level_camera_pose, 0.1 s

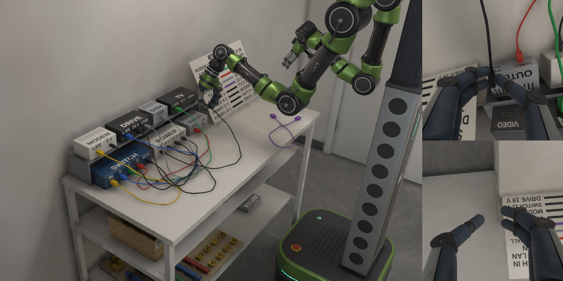R 406 794 2079, -36 90 26, -58 0 -82, 25, tips 0 -21 146, 12 20 146, -12 21 147. L 16 851 1716, 3 99 14, -86 9 -50, 5, tips 0 10 144, 12 -12 146, -12 -11 146. Base. Camera 1764, 2 51 86, 100 -3 0
R601698770464590526442500418025t500500500i500500500m500500500 L504713679503599514414509450005t500500500i500500500m500500500 B500500500

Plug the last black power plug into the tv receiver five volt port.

L489710674501599514431510428000t500484492i500514494m500515493
